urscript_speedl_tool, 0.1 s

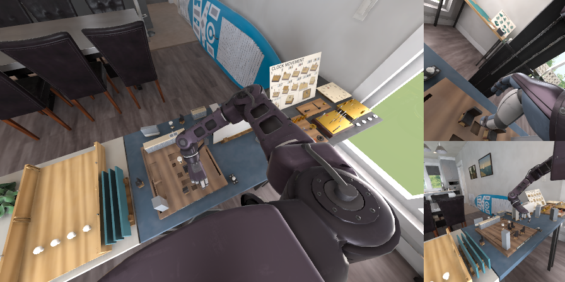R -46 613 187, -1 100 -9, 41 -7 -91, 53, tips 12 7 104, 20 72 105, 5 72 105, -8 34 54, -18 33 49. Base. Head -25 58. Camera 747, 0 85 53, 100 0 0

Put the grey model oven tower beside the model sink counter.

speedl(in_tool([-0.002, 0.006, -0.035, 0.00, 0.00, 0.00]), a=5)
rq_move(87)
set_thumb([0.000, 0.000, 0.000])
set_index([0.000, 0.000, 0.000])
set_middle([0.000, 0.000, 0.000])
set_ring([0.000, 0.000, 0.021])
set_little([0.000, 0.000, 0.000])
set_base([0.000, 0.000, 0.00])
set_head([0.00, 0.00])
